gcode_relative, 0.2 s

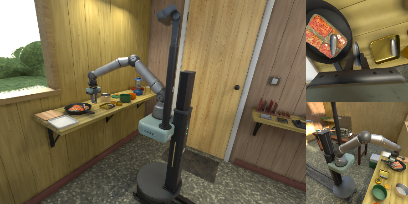R 603 201 80, 0 0 -100, -18 -98 0, 19. Base. Camera -442 989 523, 47 -82 -32, -85 -52 7

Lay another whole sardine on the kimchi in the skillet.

G91 G1 X22.9 Y42.8 Z0.7 A0.1 B-0.3 C-7.6 S18.4
